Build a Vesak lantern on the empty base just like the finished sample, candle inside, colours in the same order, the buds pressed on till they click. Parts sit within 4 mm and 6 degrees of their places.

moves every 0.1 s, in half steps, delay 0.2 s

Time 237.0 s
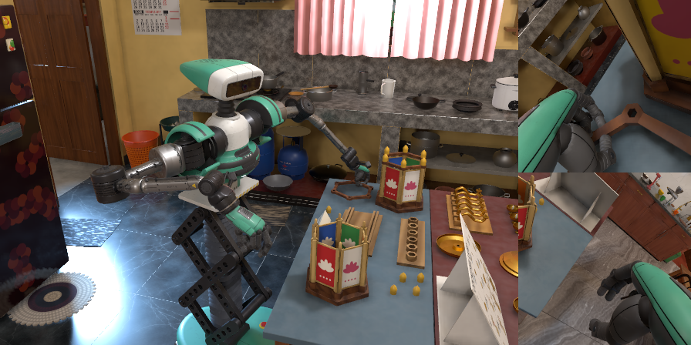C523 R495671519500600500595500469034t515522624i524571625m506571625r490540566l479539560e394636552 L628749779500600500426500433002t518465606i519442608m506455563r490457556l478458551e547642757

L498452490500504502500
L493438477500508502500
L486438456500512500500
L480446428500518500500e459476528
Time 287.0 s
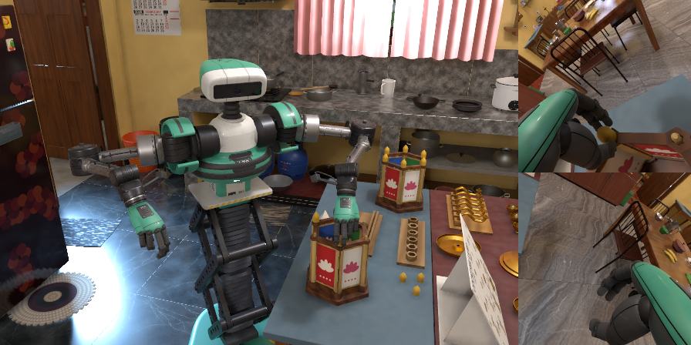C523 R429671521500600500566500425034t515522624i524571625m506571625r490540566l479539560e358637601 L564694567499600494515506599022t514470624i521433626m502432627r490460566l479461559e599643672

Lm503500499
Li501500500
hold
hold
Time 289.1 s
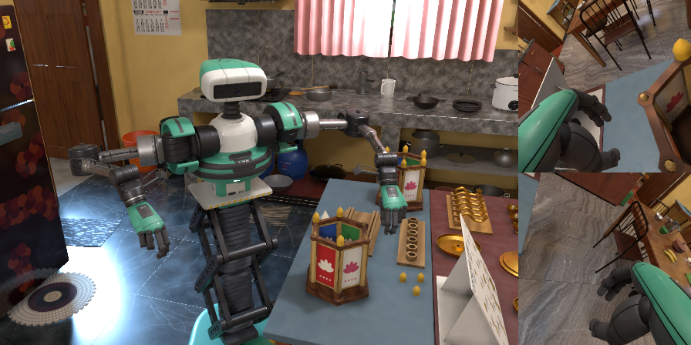C523 R429671521500600500566500425034t515522624i524571625m506571625r490540566l479539560e358637601 L610696586499600498489502599039t515480624i524426625m506426625r490460566l479461559e597639693

L563586524502490500500
L552596520500490500500e502514486
L536602514e504516476
L525598510500496498500
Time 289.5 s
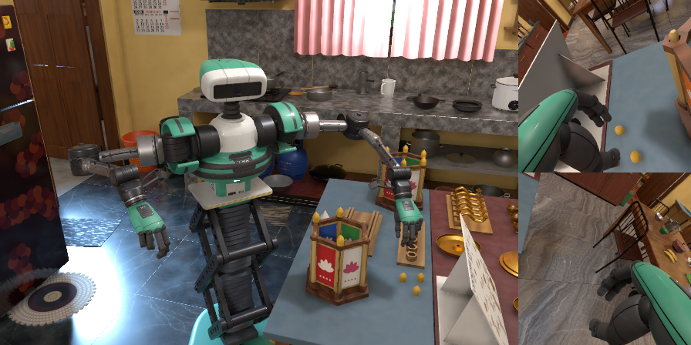C523 R429671521500600500566500425034t515522624i524571625m506571625r490540566l479539560e358637601 L624714591499600500481500598040t515480624i524426625m506426625r490460566l479461559e597642692

L511590506
L504576503
L500556500
L500538500
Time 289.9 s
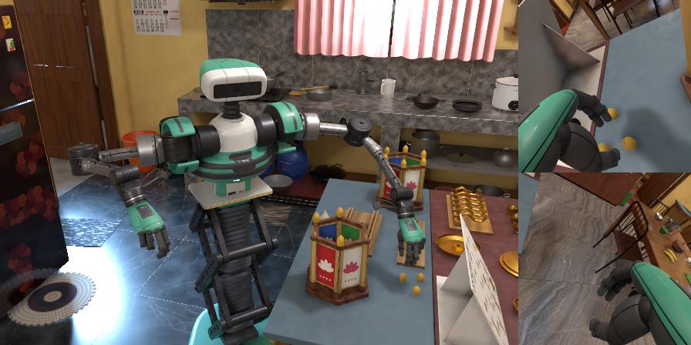C523 R429671521500600500566500425034t515522624i524571625m506572625r490540566l479539560e358636601 L628733593499600500480500598040t515480624i524426625m506426625r490460566l479461559e598647686

L500518500
L500504500500498500500
hold
hold
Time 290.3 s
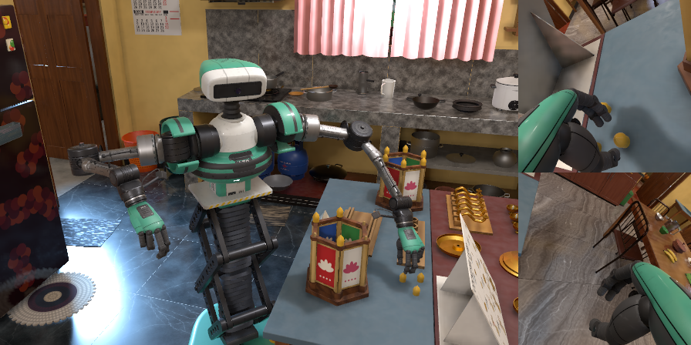C523 R429671521500600500566500425034t515522624i524571625m506572625r490540566l479539560e358636601 L628739593499600500479500598040t515480624i524426625m506426625r490460566l479461559e597649684

L498514498
L498528498
L498540500
L500540500
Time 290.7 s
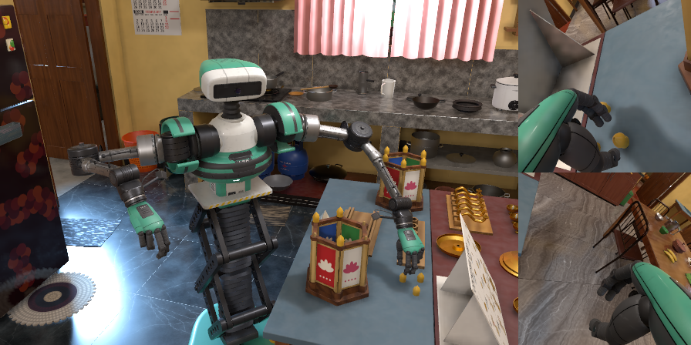C523 R429671521500600500566500425034t515522624i524571625m506571625r490540566l479539560e358636601 L628741593499600500479500598040t515480624i524426625m506426625r490460566l479461559e597650683

L500534500
L500526500
L500514500
hold
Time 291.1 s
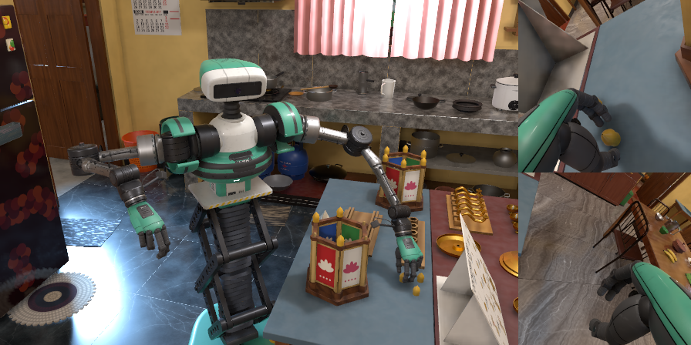C523 R429671521500600500566500425034t515522624i524571625m506571625r490540566l479539560e358636601 L628749593499600500479500598040t515480624i524426625m506426625r490460566l479461559e597654680

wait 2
Lt501491501i498504501m497504501
hold
Lt501490500m498504501
Lt501492499i500504500m500505500
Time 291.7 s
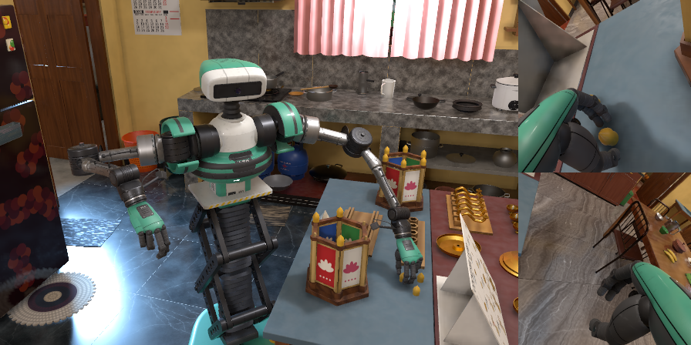C523 R429671521500600500566500425034t515522624i524571625m506571625r490540566l479539560e358636601 L628749593500600500479500598034t515476625i522428626m505428626r490460566l479461559e597654680

Lt501494500i500505500m500506500
Li500505500m500506499
Li499505500m500506499
Lt500497499i499506499m501507499
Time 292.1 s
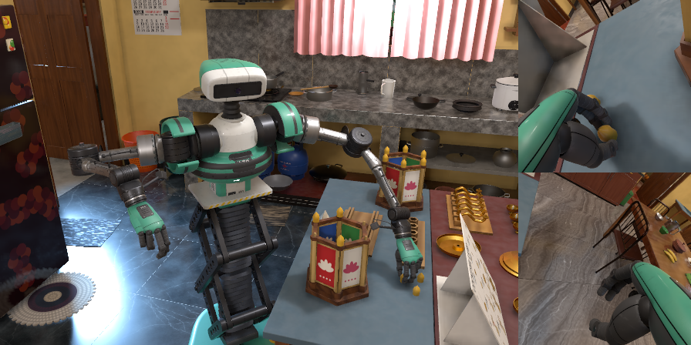C523 R429671521500600500566500425034t515522624i524571625m506571625r490540566l479539560e358636601 L628749593500600500479500598019t516468625i522433626m504434627r490460566l479461559e597654680

Lt499496498i499506499
Li500507499
Lt499493498i500507499
Lt499489497i500507498
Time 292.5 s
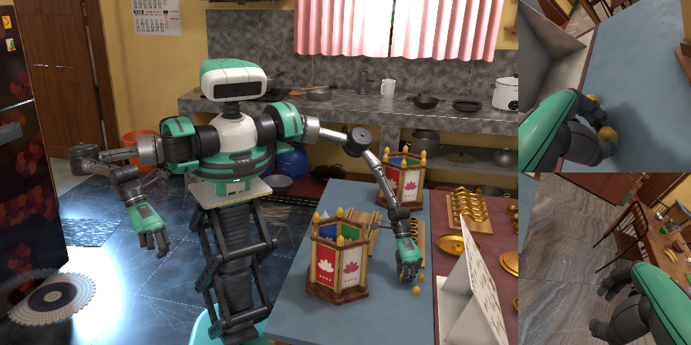C523 R429671521500600500566500425034t515522624i524571625m506571625r490540566l479539560e358636601 L628749593500600500479500598017t516469625i521437626m504438627r490460566l479461559e597654680

L500498500t499485496
L500490500
L502480500500500498500
L502478502t499495499
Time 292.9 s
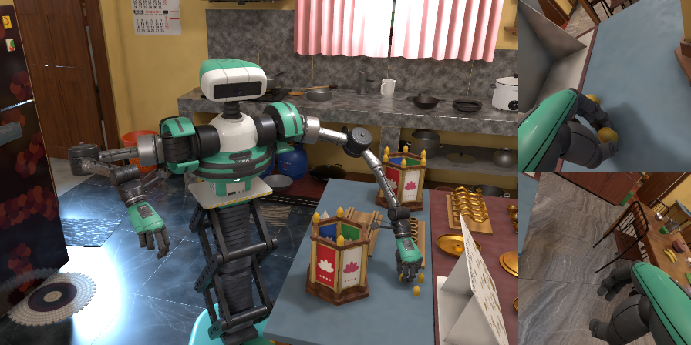C523 R429671521500600500566500425034t515522624i524571625m506571625r490540566l479539560e358636601 L628749593500600500479500598016t515469625i522438626m504437627r490460566l479461559e597654680

L500480502t499494499
Lt500491499
Lt501488498
Lt502484496
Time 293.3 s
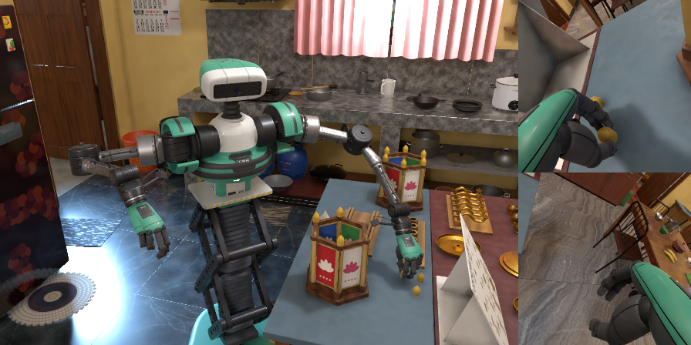C523 R429671521500600500566500425034t515522624i524571625m506572625r490540566l479539560e358636601 L628745593500600500479500598017t513470625i522439626m504437627r490460566l479461559e597652682

hold
L500496500
L500480500
L502458500
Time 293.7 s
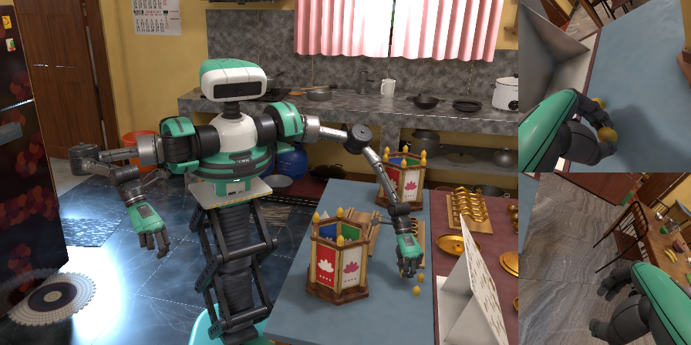C523 R429671521500600500566500425034t515522624i524571625m506571625r490540566l479539560e358636601 L628745593500600500479500598016t514468625i522438626m504437627r490460566l479461559e597652682

L500438500
L496422499
L490406497
L483396493
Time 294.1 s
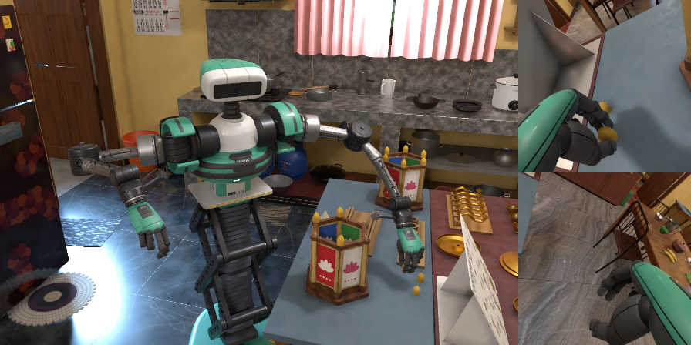C523 R429671521500600500566500425034t515522624i524571625m506571625r490540566l479539560e358636601 L628735593501600500479500598016t514468625i522438626m504436627r490460566l479461559e598647686

L468396487500496500500
L452402481500494500500
L439410475500494500500
L427420471498492500500
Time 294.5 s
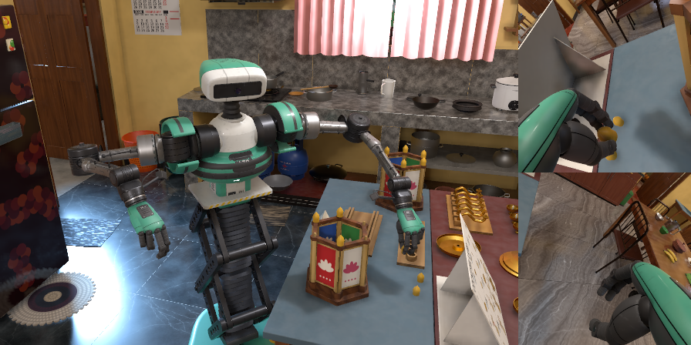C523 R429671521500600500566500425034t515522624i524571625m506572625r490540566l479539560e358636601 L623714591501600500477500597016t514468625i522438626m504436627r490460566l479461559e597641692

L418432468498490500500
L412442465498490500500e506494477
L412446465498492500500e507494469
L416450465498492500500e507496465
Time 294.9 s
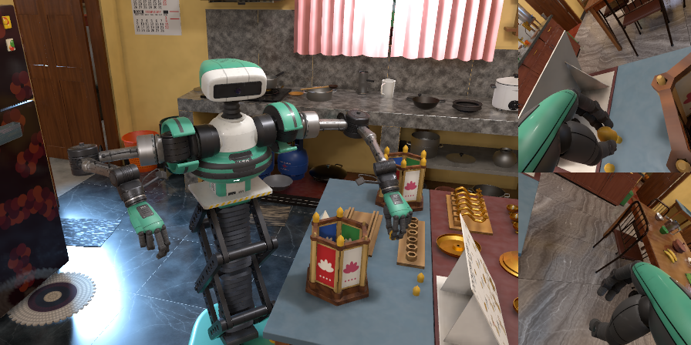C523 R429671521500600500566500425034t515522624i524571625m506571625r490540566l479539560e358636601 L607698584502600498471502596016t514468625i522438626m504436627r490460566l479461559e597639691

L425458471500492500500
L439466475500492500500
L458488484
L475506490500498500500
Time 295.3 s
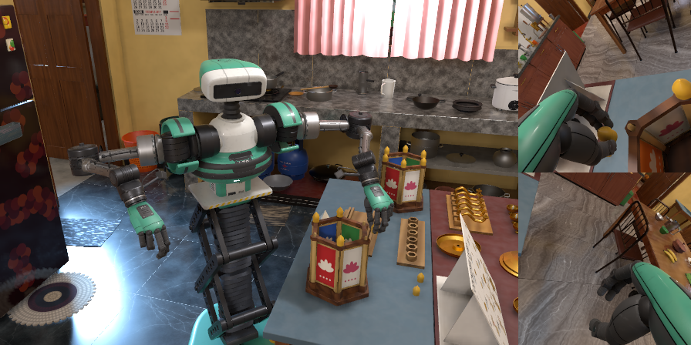C523 R429671521500600500566500425034t515522624i524571625m506571625r490540566l479539560e358637601 L591688577503600497465503593016t514468625i522438626m504436627r490460566l479461559e599639683

L490510497
hold
hold
hold
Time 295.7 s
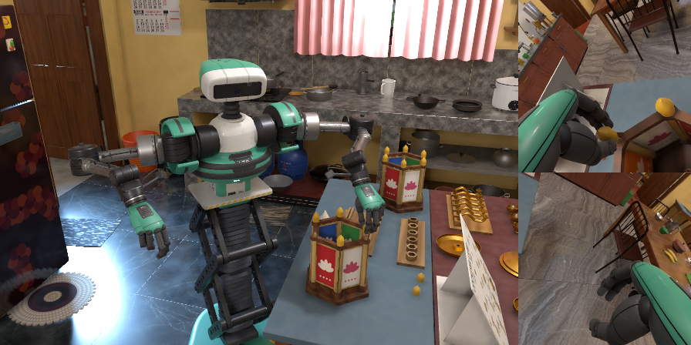C523 R429671521500600500566500425034t515522624i524571625m506571625r490540566l479539560e358637601 L586688575503600497463503593016t514468625i522438626m504436627r490460566l479461559e599640681

L498506502
L498512502
L500516502
L500516500
L500516500498500500500
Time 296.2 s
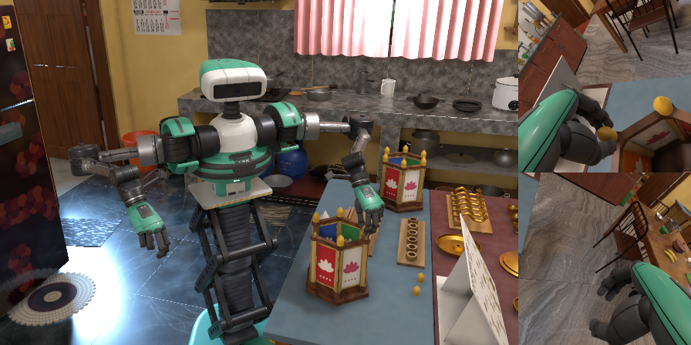C523 R429671521500600500566500425034t515522624i524571625m506571625r490540566l479539560e358637601 L586690575503600498463503593016t514468625i522438626m504436627r490460566l479461559e599640681

L500516500496500501500
L500510502
hold
hold
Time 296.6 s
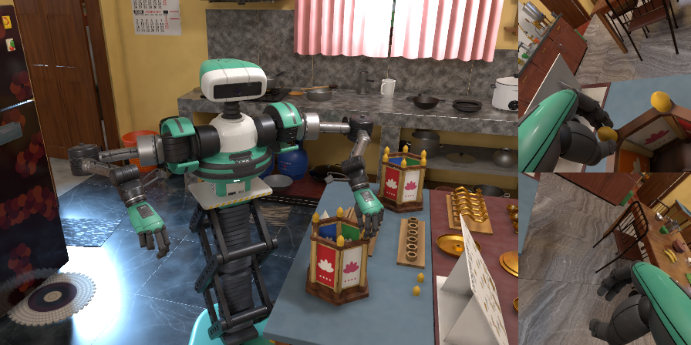C523 R429671521500600500566500425034t515522624i524571625m506571625r490540566l479539560e358637601 L586694575502600496463505593016t514468625i522438626m504436627r490460566l479461559e599641682

hold
L500500500t500499499i500503499m500502499
Lt501500500i500501500m500501500
Lt500501500i500499500m500499500
L500500500t500501500i500498500m500498500
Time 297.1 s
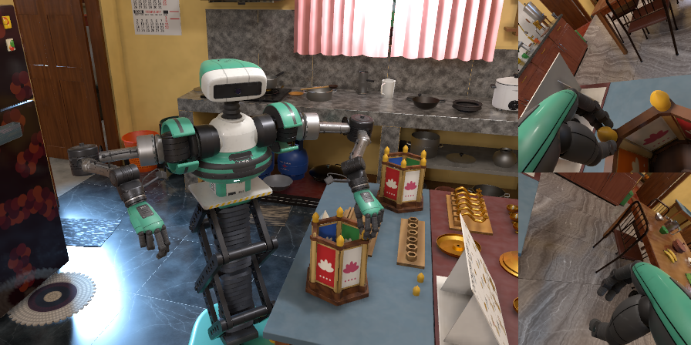C523 R429671521500600500566500425034t515522624i524571625m506571625r490540566l479539560e358637601 L586694575502600496463505593018t514469625i522438626m504436627r490460566l479461559e599641682

Lt500501500i499497500m500497500
Lt500502500i499497500m500497500
Lt500507499i500493499m501493499
Lt501507499i502495499m501495498
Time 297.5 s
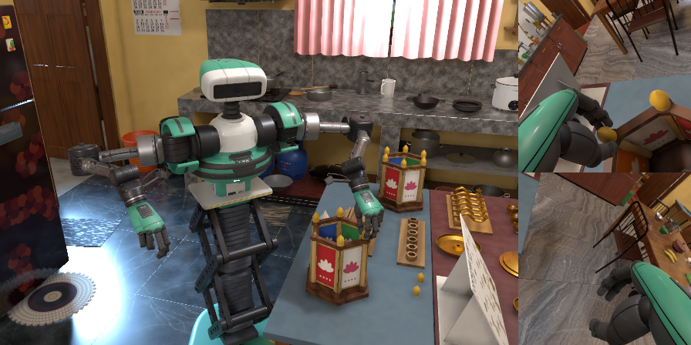C523 R429671521500600500566500425034t515522624i524571625m506571625r490540566l479539560e358637601 L586694575502600496463505593022t514471625i521434626m504433627r490460566l479461559e599641682

Lt501504499m502498498
Li502500500
Lm501501500
hold
hold
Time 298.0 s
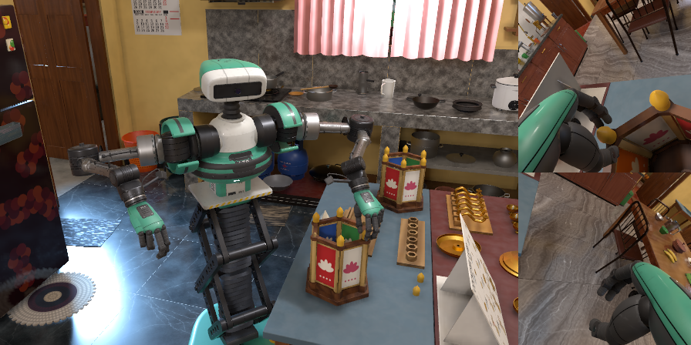C523 R429671521500600500566500425034t515522624i524571625m506571625r490540566l479539560e358637601 L586694575502600496463505593032t515476624i524430625m506430625r490460566l479461559e599641682

L500480500t500504500i500496500m500496500
L500460500
L502440500
L510438501
L541472498502504500500
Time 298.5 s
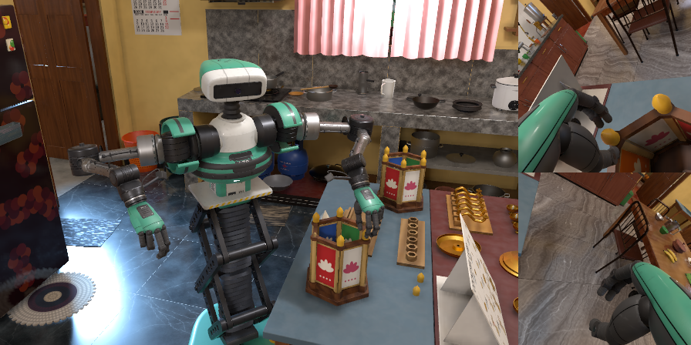C523 R429671521500600500566500425034t515522624i524571625m506572625r490540566l479539560e358637601 L586688575502600496463505593038t515480624i524427625m506426625r490460566l479461559e599639682

L574518495504508501500
L592548495502510500500
L596560496502510500500
L594564496502508500500
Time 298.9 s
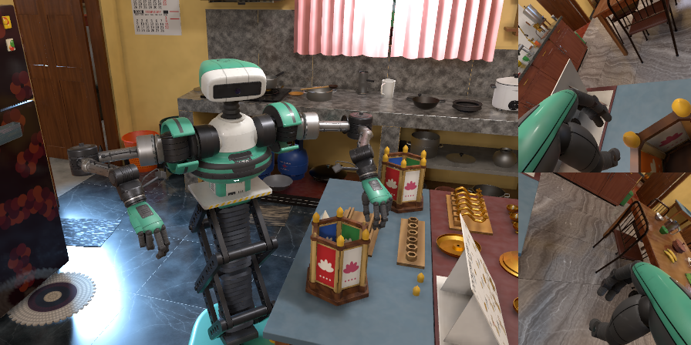C523 R429671521500600500566500425034t515522624i524571625m506571625r490540566l479539560e358637601 L596686575502600497467503594039t514480624i524426625m506426625r490460566l479461559e599639683

L590564495502508500500e500510484
L587570497502508500500e501508478
L581576496500508500500e500516472
L571586496500506500500
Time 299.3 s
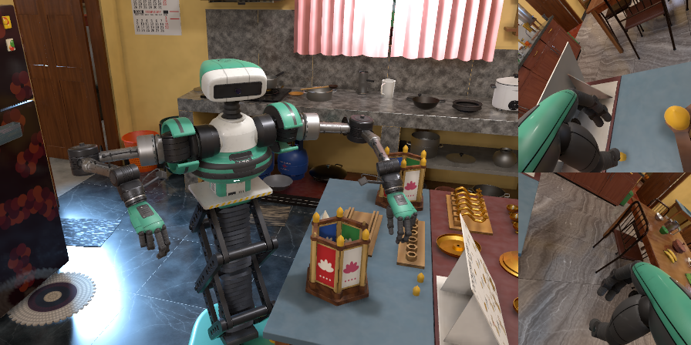C523 R429671521500600500566500425034t515522624i524571625m506571625r490540566l479539560e358637601 L616699574501600499473501596039t514480624i524426625m506426625r490460566l479461559e599641680

L561592497500506500500
L547598499500504500500
L533598499500502500500
L518588499500502500500
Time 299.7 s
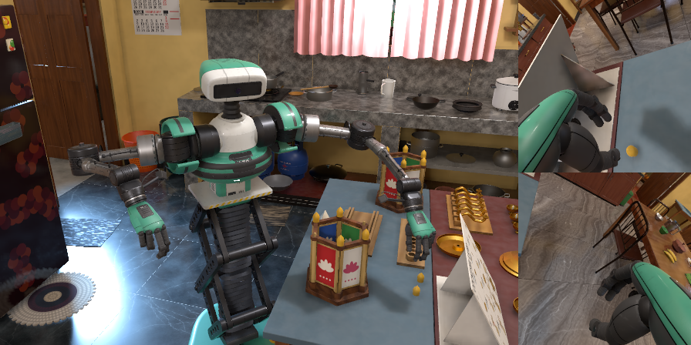C523 R429671521500600500566500425034t515522624i524571625m506571625r490540566l479539560e358637601 L631717574500600500478500598039t514480624i524426625m506426625r490460566l479461559e598648672

L508574499
L502556500
L500538500
L498518500
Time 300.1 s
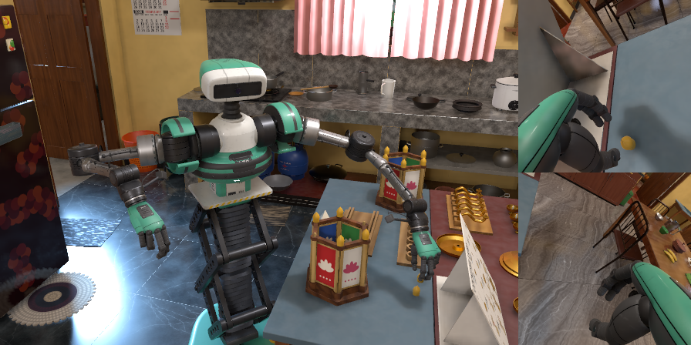C523 R429671521500600500566500425034t515522624i524571625m506571625r490540566l479539560e358637601 L634735574499600501479499598039t514480624i524426625m506426625r490460566l479461559e596656666

hold
hold
L500500500
L500502500
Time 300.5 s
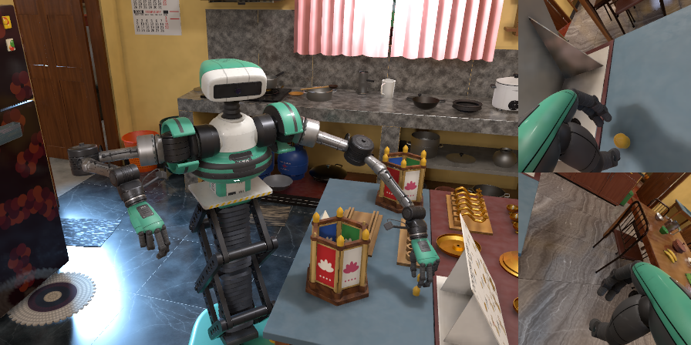C523 R429671521500600500566500425034t515522624i524571625m506571625r490540566l479539560e358637601 L634738574500600500479500598039t514480624i524426625m506426625r490460566l479461559e596657666

L500514500
L498526500
L498536500
L500540500e492514483
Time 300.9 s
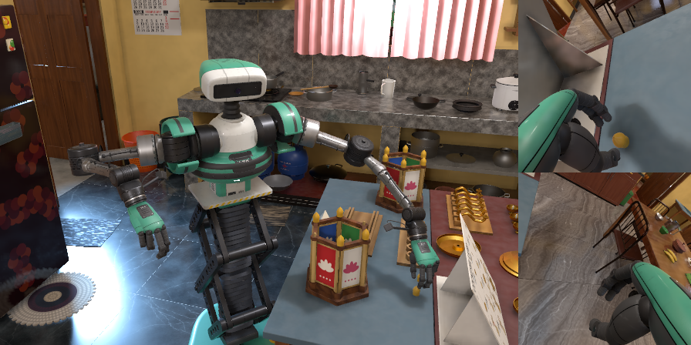C523 R429671521500600500566500425034t515522624i524571625m506571625r490540566l479539560e358637601 L634741574500600500479500598039t514480624i524426625m506426625r490460566l479461559e595659665

L500534500e492512485
L502524500
L500512500
hold
